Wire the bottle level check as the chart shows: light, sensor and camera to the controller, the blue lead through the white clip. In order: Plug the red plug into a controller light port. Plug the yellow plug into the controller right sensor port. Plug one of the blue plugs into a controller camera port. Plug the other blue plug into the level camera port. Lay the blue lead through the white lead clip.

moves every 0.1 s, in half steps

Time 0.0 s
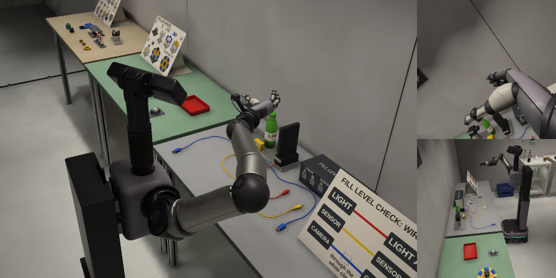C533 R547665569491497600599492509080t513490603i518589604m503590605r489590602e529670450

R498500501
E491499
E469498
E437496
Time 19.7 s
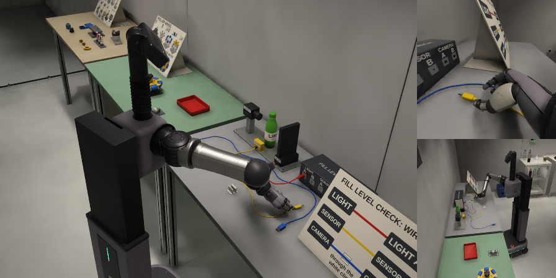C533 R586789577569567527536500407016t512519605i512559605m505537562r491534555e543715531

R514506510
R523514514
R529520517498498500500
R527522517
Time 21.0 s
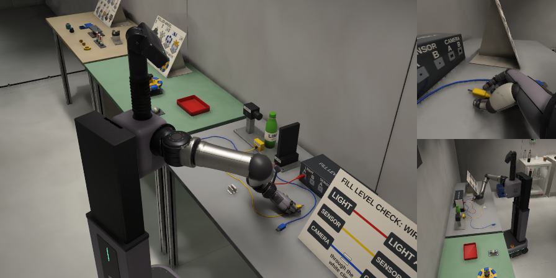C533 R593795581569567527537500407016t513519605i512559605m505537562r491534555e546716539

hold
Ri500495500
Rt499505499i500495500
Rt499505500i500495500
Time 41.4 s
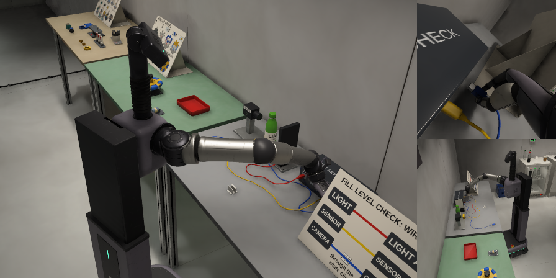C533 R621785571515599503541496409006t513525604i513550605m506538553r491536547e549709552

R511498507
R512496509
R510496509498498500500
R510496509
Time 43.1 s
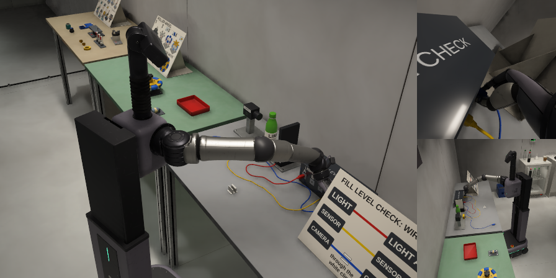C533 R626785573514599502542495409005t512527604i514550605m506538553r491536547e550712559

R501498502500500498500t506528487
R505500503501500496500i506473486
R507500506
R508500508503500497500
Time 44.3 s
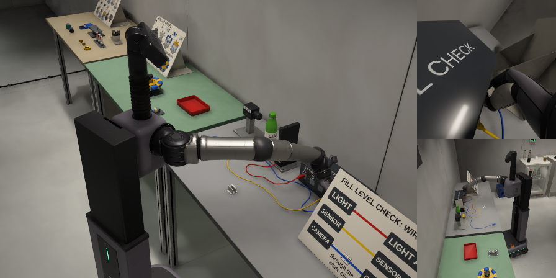C533 R628785575516599502539495408004t510528604i513551605m506538553r491536547e550714564

R511498515500502500500
hold
R506498510
R503498505500496498500t511526488
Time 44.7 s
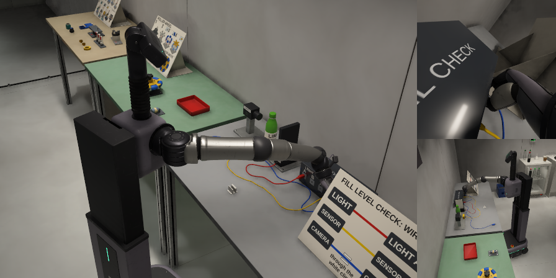C533 R628785575516599501538495408003t509528604i513551605m506538553r491536547e549715566

R500498502
R496498499500494498500
R495498497t511526488
R493498494
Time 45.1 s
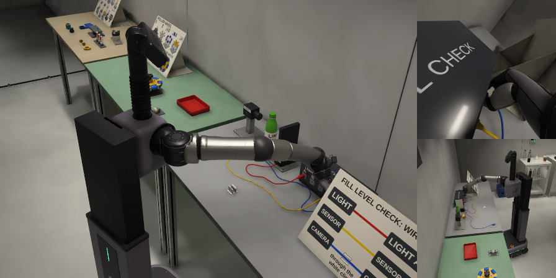C533 R628785575516599502540495409004t511528604i513551605m506538553r491536547e550713562

R495498497502498500500
hold
hold
hold
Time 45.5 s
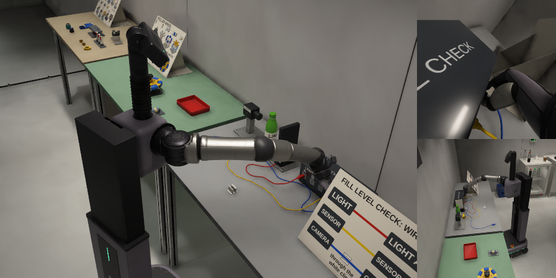C533 R628785575516599503541496409004t513527604i514550605m506538553r491536547e550712561

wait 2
R497498497
R495498495
hold
Rt508528487i505473486
hold
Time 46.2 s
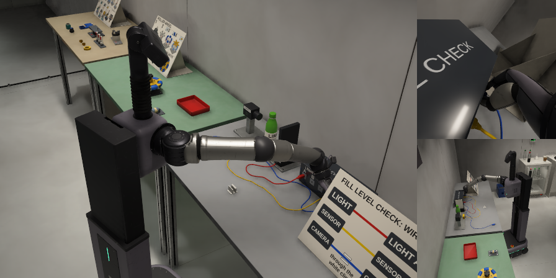C533 R627785575516599503542496409005t514526604i514549605m506538553r491536547e550712560

hold
R497498497t506520493i503482492
R499498498t501505499i500496499
R499496498t500499500i500501500
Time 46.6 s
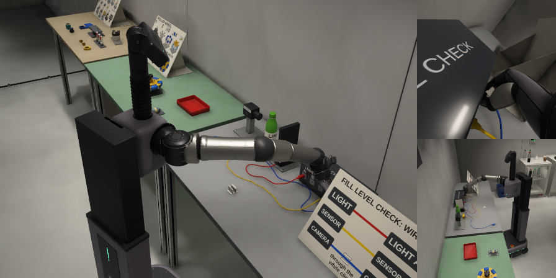C533 R627785574516599503541496409006t514525605i513549605m506538553r491536547e550712560

Rt500498500i500503500
R496494499t500498500i500504500
R496492499t500496500i500506500m500500501r500500501
R490486498t500495499i500507500m500498503r500499504
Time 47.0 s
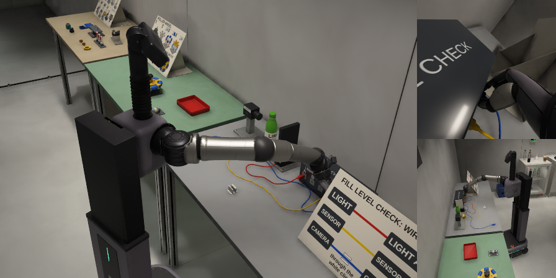C533 R627785574516599503541496409013t513521605i513555605m506538553r491536547e550712560

R485480494t500497500m500500505r500499504
R469468491500498498500i499503500m500500505r500499505
R449456488m500500505r500499504
R416452498505492495500t499500500m500499504r500499504
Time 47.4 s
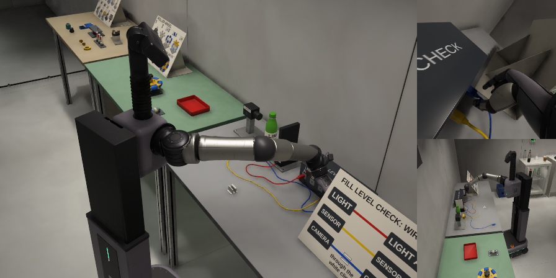C533 R622780573517599503542496409017t513519605i513559605m506537560r491534553e549707553

R386454512511486490500
R363464541516474485500m500500502e462494376
R352476567519462482500
R354486594520452478500
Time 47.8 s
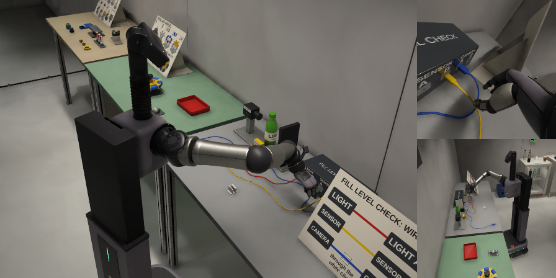C533 R602775579523596514555499416016t512519605i513559605m506536562r491534555e544704534

R359492608522444477500
R363498617524440479500
R370500621526438479500
R386502631527438482500
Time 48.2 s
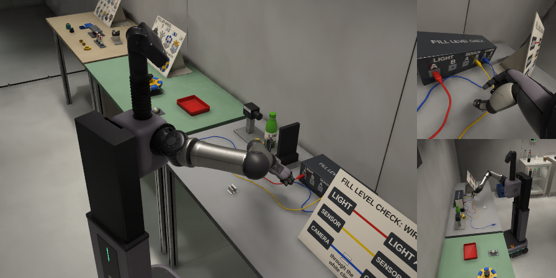C533 R581774598528590534579499438016t512519605i513559605m506536562r491534555e541706529

R403504639527438484500
R413506648528438486500
R415506650527438490500e528492579
R407506648526436494500
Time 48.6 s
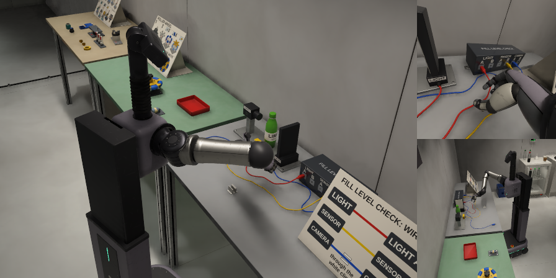C533 R568774619521582553593499464016t512519605i513559605m506536562r491534555e546704539

R398506640524434495500
R387508629521430499500
R377508619516428500500
R370508605510426500500
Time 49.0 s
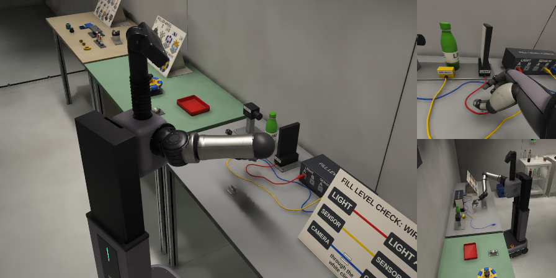C533 R548775643497574567600499505016t512519605i513559605m506536562r491534555e549704553

R365508591506424501500e506506561
R362510578504424501500
R365510575503424503500
R375510583503424503500
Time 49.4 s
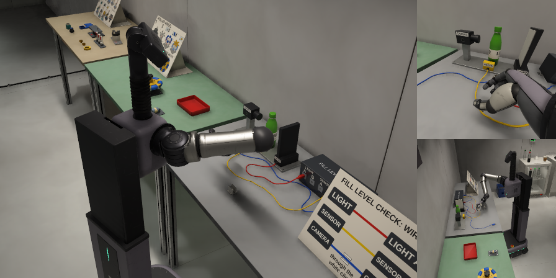C533 R525777656469573561589500545016t512519605i513559605m506536562r491534555e549704563

R386510598501424502500
R393510610501424502500
R396508615502424500500
R399508613502424500500
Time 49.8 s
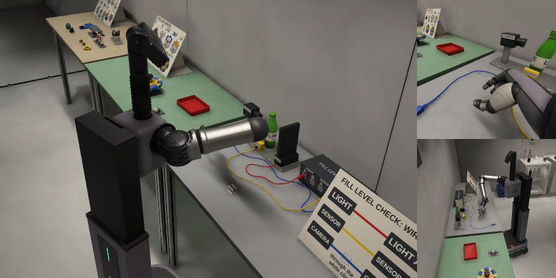C533 R507779672446572544563500578016t512519605i513559605m506536562r491534555e547705579

R403510606501424502500
R410512593501424502500
R420512577501424502500
R431516555502424500500
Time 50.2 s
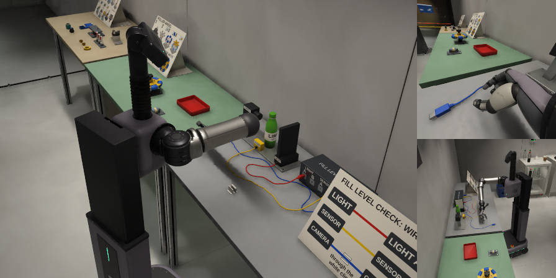C533 R494780685433571521530500595016t512519605i513559605m506536562r491534555e541710595

R440518535502426500500
R449520516502426500500
R453520505500426500500
R457520500500430500500
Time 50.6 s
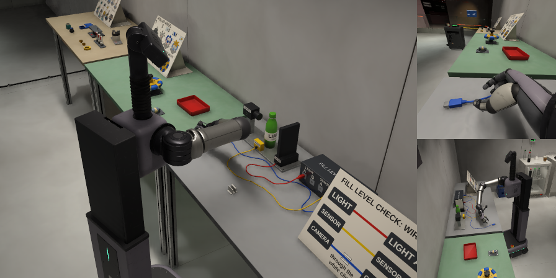C533 R484784688430571489484500599016t512519605i513559605m506536562r491534555e534719605

R459520498500434500500
R464518497500442500500
R468514496500450500500
R474510496500462500500
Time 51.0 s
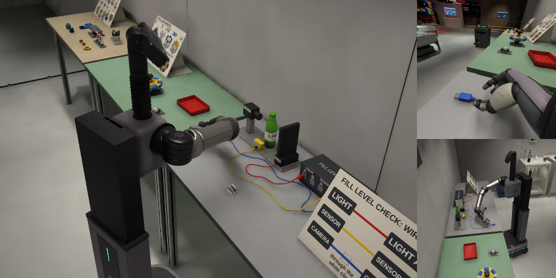C533 R479787687437571467453500589016t512519605i513559605m506536562r491534555e524726614

R480506497500472500500
hold
R494502499500492500500
hold
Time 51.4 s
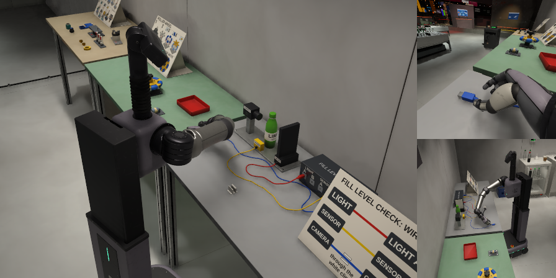C533 R478788686441571462445500584016t512519605i513559605m506536562r491534555e519728617

R498500500
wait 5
R500500500
hold
hold
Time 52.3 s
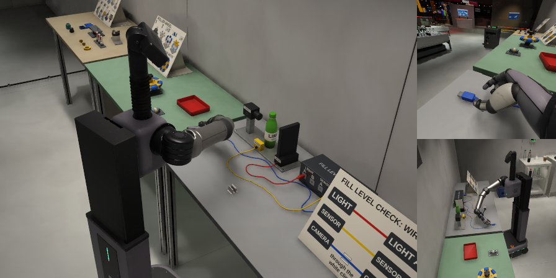C533 R478788687441571461445500584016t512519605i513559605m506536562r491534555e518729618

hold
R491502494
R484508490
R477514484500498500500
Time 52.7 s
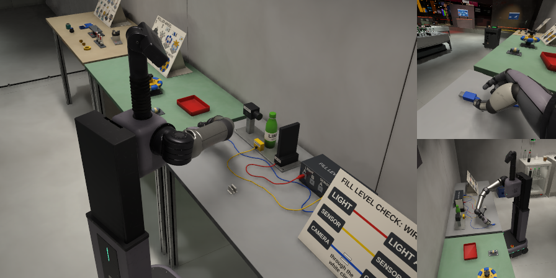C533 R476789686441571461445500584016t512519605i513559605m506536562r491534555e519729617

R472520481
R472524481
R476526482
R482522488
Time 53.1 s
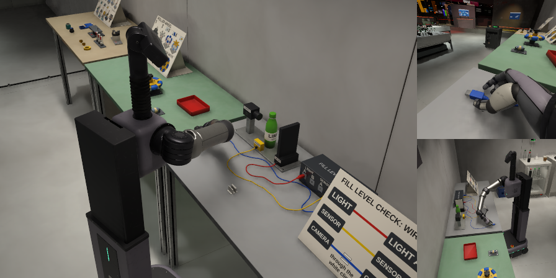C533 R473792683441570461444500583016t512519605i513559605m506536562r491534555e519730616

R488518491
hold
hold
hold
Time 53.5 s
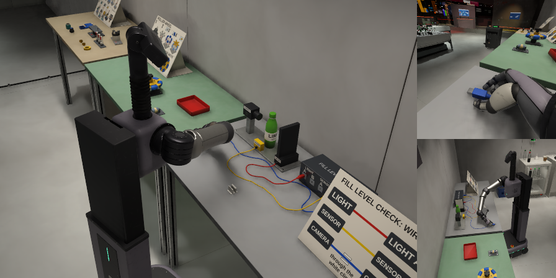C533 R471795682441571461444500583016t512519605i513559605m506536562r491534555e519731616

hold
R498500500t500505500i500496500
Ri500495500
Rt500505500i500495500
Rt500505500i501495500
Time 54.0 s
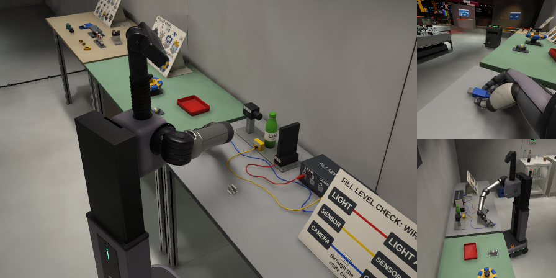C533 R471795682441570461444500583009t513524605i513555605m506536562r491534555e519731616

Rt500504500i501495500
Rt500505500i501495500
Rt500503499i500497499
Rt500510497i501490497m500500498r500500499
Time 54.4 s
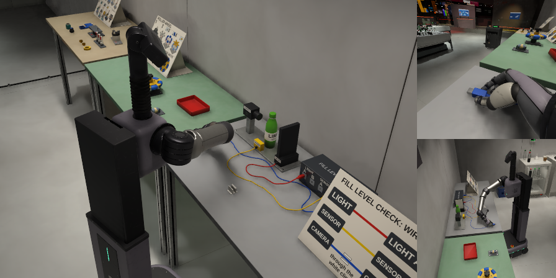C533 R471795682441570461444500583006t513526605i513552606m506537562r491534555e519731616

Rt501517494i502484494m500500497r500500497
Rt501512496i502489496
R498498500t500509497i501492497m500500497
R498492500r500500498
